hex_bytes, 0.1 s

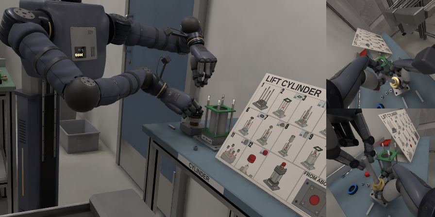R 143 343 1269, 58 62 53, 68 0 -74, 23, tips 15 21 124, 16 73 125, 6 44 66, -10 41 59, -21 41 53. L 147 241 1274, 4 100 -8, -45 9 89, 7, tips 15 -35 124, 24 -56 125, 6 -57 125, -10 -43 56, -22 -42 51. Base. Camera 427, 2 26 97, 100 -9 0

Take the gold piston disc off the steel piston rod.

81A7FB7EB800800800ED98008008008008008008008007F38008008007FB80C7EF800800800800800800FFF800800800800800800800800800800800800800800800800800800
